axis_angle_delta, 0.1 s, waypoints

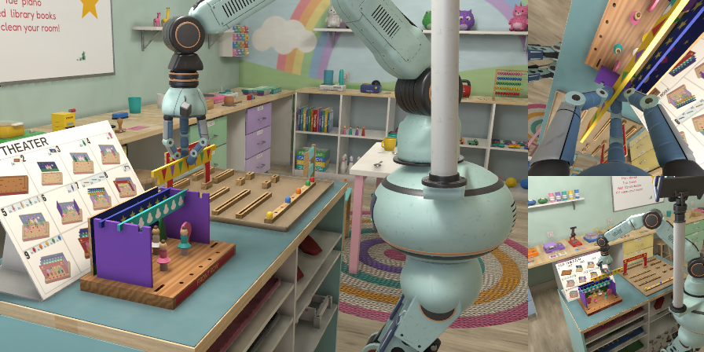R 434 377 224, 0 -1 -100, 100 2 0, 1, tips 0 -12 146, 4 4 145, -7 4 144. Base. Camera -120 1361 476, 35 -90 -25, -93 -36 2

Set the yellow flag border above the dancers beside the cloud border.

position: -1.2 6.4 -1.0; rotation: 0.18 0.37 -0.91 1.0; gripper: 1.3; thumb: 0.0 2.0 -1.1; index: -2.1 -1.5 -1.9; middle: 2.1 -1.2 -1.6
base: 0.0 0.0 0.0
